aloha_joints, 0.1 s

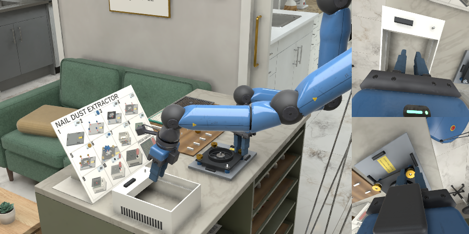R joints 1 -10 111 0 -101 145, 374 -220 53, 0 0 -100, -56 83 0, 24. L joints -13 45 45 9 -74 152, 716 34 131, 24 -20 -95, -64 -77 1, 24. Torso joints 829. Base. Camera 803 1247 864, -11 -91 -40, -99 13 -2
[-0.229, 0.785, 0.778, 0.150, -1.284, 2.655, 0.25, 0.019, -0.171, 1.941, 0.003, -1.769, 2.532, 0.26, 0.829, 0.000, 0.000, 0.000]

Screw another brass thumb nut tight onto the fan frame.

[-0.229, 0.785, 0.776, 0.150, -1.283, 2.655, 0.25, 0.019, -0.171, 1.940, 0.003, -1.768, 2.647, 0.13, 0.829, 0.000, 0.000, 0.000]
